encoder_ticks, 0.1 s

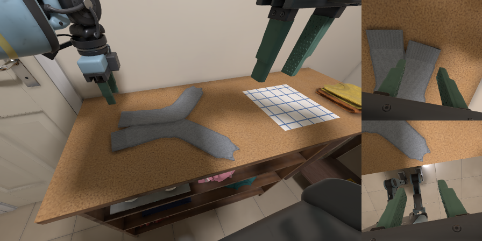R joints 19 137 53 112 -38 94 -126, 367 -227 1105, 0 0 -100, 0 -100 0, 50. L joints 147 9 -104 61 -67 92 -48, 616 57 965, 2 0 -100, 99 -14 2, 50. Torso joints 289. Base. Head -19 45. Camera 227 -26 1192, 67 -23 -70, -32 -95 0
2260,3606,2656,3327,1619,3117,610,50,3725,2148,867,2743,1289,3092,1503,50,289,0,0,2048,1834,2557

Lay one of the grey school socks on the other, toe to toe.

2259,3606,2656,3327,1619,3117,609,50,3689,2108,844,2672,1278,3066,1609,50,289,0,0,2048,1835,2557
